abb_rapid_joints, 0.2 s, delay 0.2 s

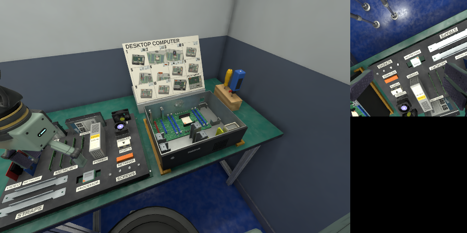R joints -102 108 58 123 -124 -105 -6, 494 181 192, 0 0 -100, 43 90 0, 120. Torso joints 613. Base. Camera 232 -30 513, 67 -26 -69, -36 -93 0
MoveAbsJ [-101.5,107.9,57.6,123.4,-123.9,-105.0,-6.1], vmax, fine, tool0;
g_MoveTo 119.9;
Set_torso [613.1];
Set_base [0.0,0.0,0.0];

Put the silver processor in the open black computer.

MoveAbsJ [-100.5,106.9,59.4,123.9,-122.0,-104.2,11.3], vmax, fine, tool0;
Set_base [0.0,0.1,0.0];
